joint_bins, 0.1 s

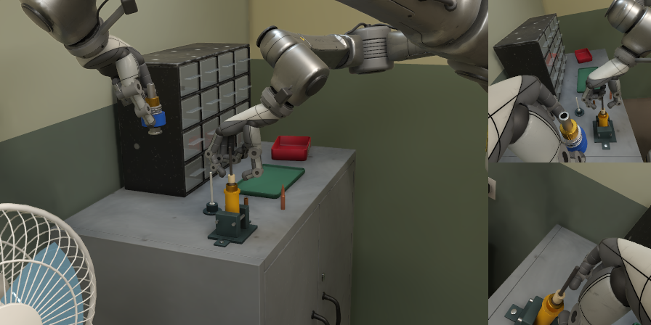R joints 76 22 -66 99 -138 78 -98, 556 158 1010, 0 21 -98, 98 22 4, 18, tips 16 27 122, 17 75 124, 7 47 80, -11 43 71. L joints 103 84 -102 94 151 -64 -37, 575 343 1164, -33 -21 -92, -54 84 0, 19, tips 15 -27 134, 17 -74 135, 7 -49 68, -11 -47 60. Torso joints 779. Base. Camera -66 1000 1364, 55 -78 -30, -82 -57 -2

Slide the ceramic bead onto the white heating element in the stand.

129 126 128 126 128 129 129 35 129 131 128 129 125 128 128 128 128 128 128 128 128 128 128 128 128 128 128 10 128 128 128 128 128 128 128 128 128 128 128 128 128 128 128 128
